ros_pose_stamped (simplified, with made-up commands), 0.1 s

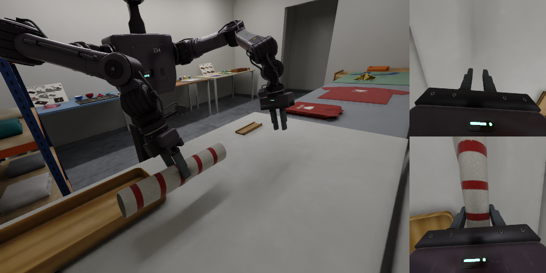R 612 -210 989, 29 21 -93, 95 2 30, 50. L 665 216 998, 24 0 -97, -97 0 -24, 23. Base. Camera 987 -417 1273, -71 58 -40, 66 75 -8
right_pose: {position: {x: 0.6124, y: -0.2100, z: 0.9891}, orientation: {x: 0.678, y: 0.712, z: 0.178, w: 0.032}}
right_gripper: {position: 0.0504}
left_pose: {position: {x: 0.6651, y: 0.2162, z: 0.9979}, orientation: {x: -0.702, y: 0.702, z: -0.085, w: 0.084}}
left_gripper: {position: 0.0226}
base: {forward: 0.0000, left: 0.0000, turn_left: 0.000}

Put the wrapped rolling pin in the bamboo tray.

right_pose: {position: {x: 0.5897, y: -0.2580, z: 0.9899}, orientation: {x: 0.679, y: 0.714, z: 0.171, w: 0.025}}
right_gripper: {position: 0.0392}
left_pose: {position: {x: 0.6645, y: 0.2159, z: 0.9988}, orientation: {x: -0.702, y: 0.702, z: -0.085, w: 0.085}}
base: {forward: 0.0000, left: -0.0001, turn_left: 0.000}
